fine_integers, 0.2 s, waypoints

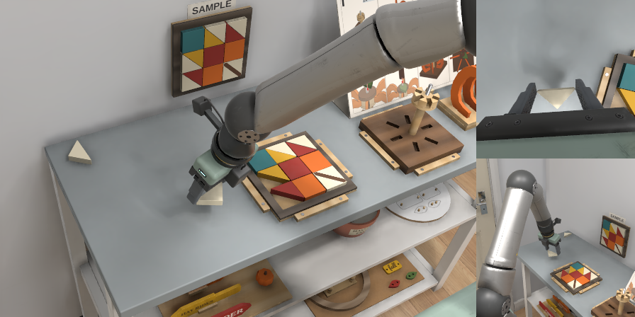R 508 329 61, 31 10 -94, 30 -95 -1, 66. Camera -87 681 823, 58 -40 -70, -50 -86 8
50812,32893,6065,-30077,-4622,-5071,6555

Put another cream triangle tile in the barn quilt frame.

50818,29150,6067,-30964,-278,-5136,5972
